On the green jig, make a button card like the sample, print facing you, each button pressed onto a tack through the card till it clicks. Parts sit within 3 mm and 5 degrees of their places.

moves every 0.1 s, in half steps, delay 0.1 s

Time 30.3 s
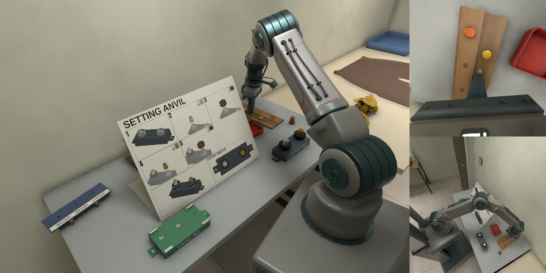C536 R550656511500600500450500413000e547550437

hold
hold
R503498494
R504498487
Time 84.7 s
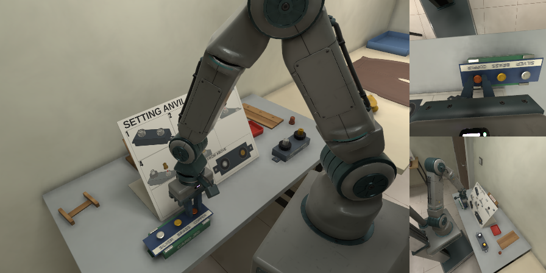C536 R489651376500600500424500435019e528515359

hold
R500502500
R500504500500500500510
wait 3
R501498501
R500490500
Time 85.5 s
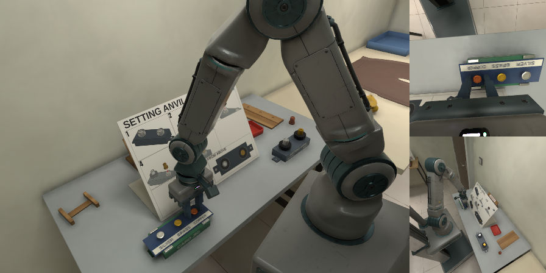C536 R489651376500600500424500435029e527515359

R500476500
R499458499
R494444497500500500532
R486432489
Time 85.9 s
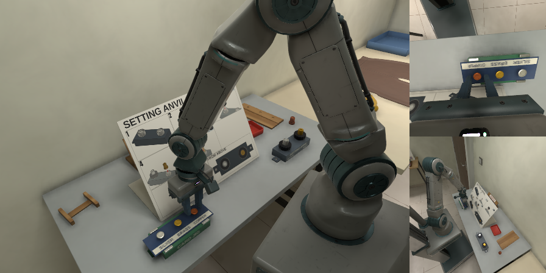C536 R489646375500600500424500435029e532512358

R477430483
R476440482
R479454485
R484470487
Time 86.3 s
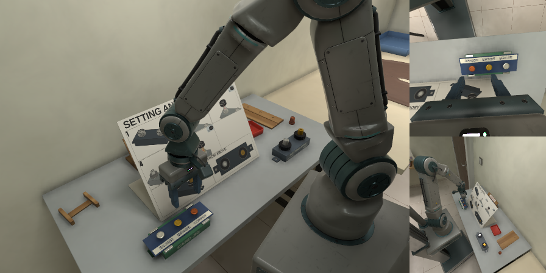C536 R485633373500600500424500435061e541508356

R489480492
hold
R499498499
hold
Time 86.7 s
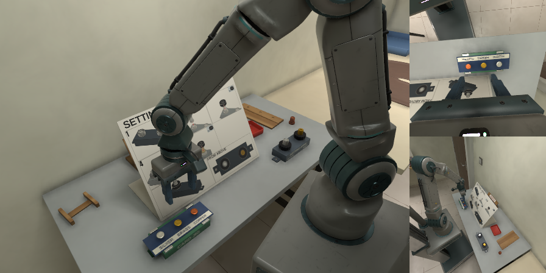C536 R483628371500600500424500435061e543507356

hold
hold
hold
hold
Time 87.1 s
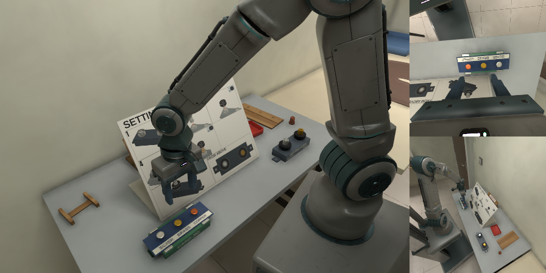C536 R483628371500600500424500435061e543507356

hold
hold
hold
hold
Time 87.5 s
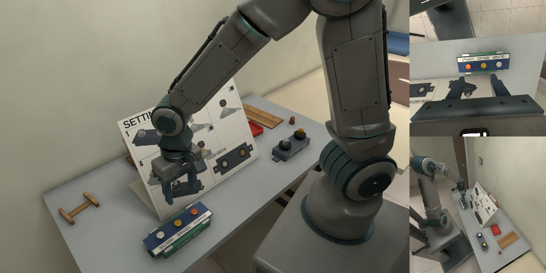C536 R483628371500600500424500435061e543507356

done
